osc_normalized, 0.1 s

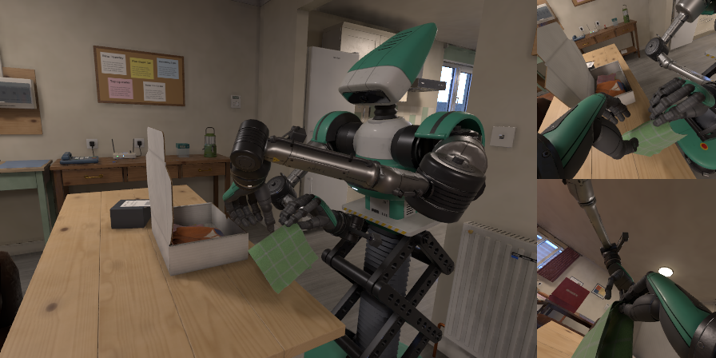R 460 114 972, 97 4 -25, 25 1 97, 0, tips 16 42 126, 22 53 126, 6 50 126, -12 47 121, -28 49 109. L 526 112 987, -38 -2 -92, -3 100 -1, 42, tips 15 -19 124, 21 -75 125, 4 -75 125, -13 -76 121, -27 -78 109. Base. Camera 806 636 1205, -47 -86 -21, -88 48 3

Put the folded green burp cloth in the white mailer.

[0.000, 0.000, 0.000, 0.000, 0.000, 0.000, 1.00, 0.000, 0.000, 0.000, 0.000, 0.000, 0.000, 0.000, 0.000, 0.000, 0.000, 0.000, 0.000, 0.000, 0.000, 0.000, -0.014, -0.005, -0.059, 0.000, 0.000, 0.000, 0.13, 0.000, 0.000, 0.000, 0.000, 0.000, 0.000, 0.000, 0.000, 0.000, 0.000, 0.000, 0.000, 0.000, 0.000, 0.000, 0.000, 0.000, 0.000]
